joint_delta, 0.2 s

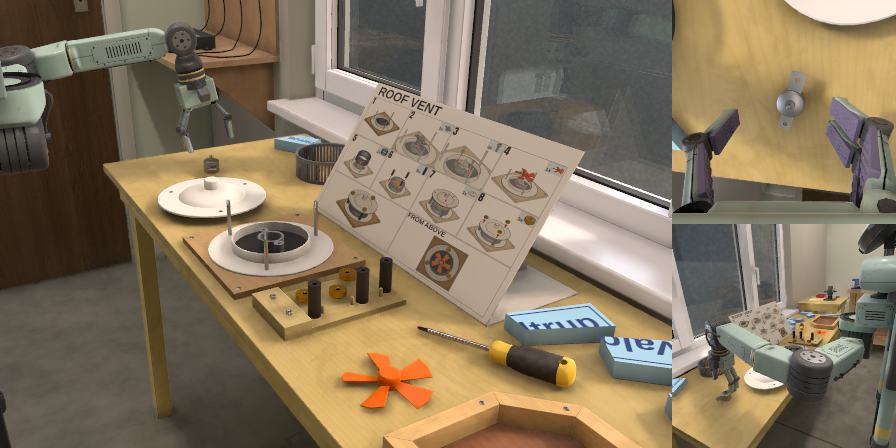R joints -86 97 80 101 80 87 78, 679 272 80, 18 -6 -98, -98 6 -19, 94. Torso joints 581. Base. Camera 134 -1264 568, 46 79 -40, 86 -50 1

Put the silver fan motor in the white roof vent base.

R555524528450492561597500 B500500500
